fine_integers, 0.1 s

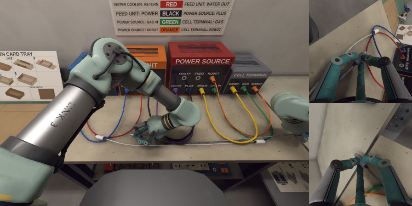R 396 -621 63, -4 -74 -67, 4 67 -74, 10, tips 0 -10 145, 14 6 146, -13 6 146. L 400 67 47, 7 75 -65, 6 65 76, 11, tips 0 10 145, 13 -6 146, -14 -7 146. Base. Head 0 45. Camera 108 -4 529, 71 0 -71, 0 -100 0
39621,-62135,6274,-828,-28519,12633,1045,0,-964,14455,1439,571,14633,-1323,608,14630,40031,6684,4664,1282,28196,12912,1074,0,981,14475,1318,-634,14641,-1418,-669,14600,0,0,0,-11,7796

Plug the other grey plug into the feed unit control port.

38818,-61892,11691,184,-28457,13493,0,0,-460,14212,115,2,13971,-27,18,13964,39378,6457,7216,2106,27135,14089,28,0,735,14365,-274,-203,13835,87,-347,13896,1,8,1,-11,7793
